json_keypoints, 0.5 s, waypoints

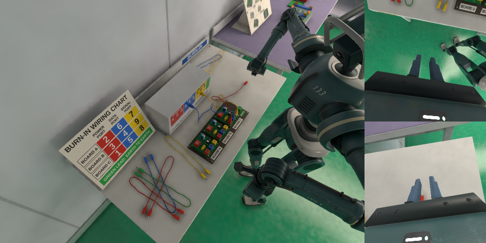R 142 -475 91, -30 -56 -77, -88 48 0, 22. L 382 375 290, 7 -5 -100, -64 -77 -1, 22. Base. Camera 626 606 1055, 0 -57 -82, -100 -2 1
{"right": {"points": [178.3, -407.8, 183.9, 160.4, -485.0, 91.4, 123.6, -465.0, 91.3]}, "left": {"points": [373.7, 380.3, 409.4, 368.3, 358.3, 289.7, 395.2, 391.0, 290.0]}, "base": [0.0, 0.0, 0.000]}

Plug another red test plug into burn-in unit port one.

{"right": {"points": [169.7, -409.4, 158.1, 153.5, -486.9, 65.6, 116.3, -467.5, 65.3]}, "left": {"points": [373.8, 380.2, 409.2, 368.5, 358.2, 289.5, 395.4, 390.8, 289.8]}, "base": [0.1, 0.0, 0.000]}
